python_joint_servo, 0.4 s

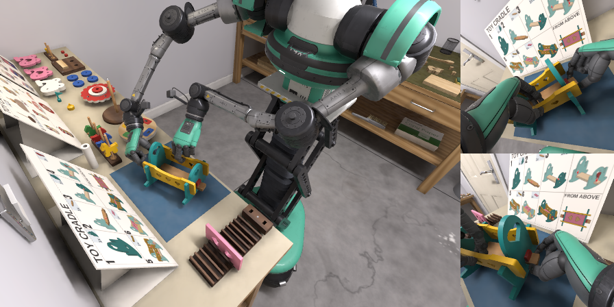R joints 56 55 -100 63 -6 41 120, 454 -256 45, -23 67 -70, 95 33 0, 11, tips 16 29 124, 16 65 125, 7 45 62, -10 43 56, -22 42 51. L joints 54 -14 -94 71 17 -97 111, 380 -174 101, 5 0 -100, -92 -39 -4, 5, tips 15 -37 124, 24 -55 126, 7 -57 125, -10 -43 56, -22 -42 51. Torso joints 389. Base. Camera 721 341 747, -52 -46 -72, -71 71 6
right.servo_j([0.971, 0.966, -1.748, 1.106, -0.106, 0.713, 2.089])
right.gripper.move(0.011)
right.move_thumb(0.016, 0.029, 0.124)
right.move_index(0.016, 0.065, 0.125)
right.move_middle(0.007, 0.045, 0.062)
right.move_ring(-0.010, 0.043, 0.056)
right.move_little(-0.022, 0.042, 0.051)
left.servo_j([0.940, -0.237, -1.645, 1.243, 0.297, -1.694, 1.939])
left.gripper.move(0.005)
left.move_thumb(0.015, -0.037, 0.124)
left.move_index(0.024, -0.055, 0.126)
left.move_middle(0.007, -0.057, 0.125)
left.move_ring(-0.010, -0.043, 0.056)
left.move_little(-0.022, -0.042, 0.051)
torso.move(0.389)
base.move(0.000, 0.000, 0.000)

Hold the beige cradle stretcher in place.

right.servo_j([0.971, 0.966, -1.747, 1.106, -0.106, 0.712, 2.089])
right.gripper.move(0.000)
right.move_thumb(0.017, 0.039, 0.122)
right.move_index(0.017, 0.055, 0.123)
right.move_little(-0.021, 0.042, 0.051)
left.servo_j([0.906, -0.243, -1.636, 1.212, 0.260, -1.672, 1.929])
left.gripper.move(0.000)
left.move_thumb(0.016, -0.048, 0.120)
left.move_index(0.022, -0.048, 0.123)
left.move_middle(0.006, -0.051, 0.122)
left.move_ring(-0.010, -0.043, 0.055)
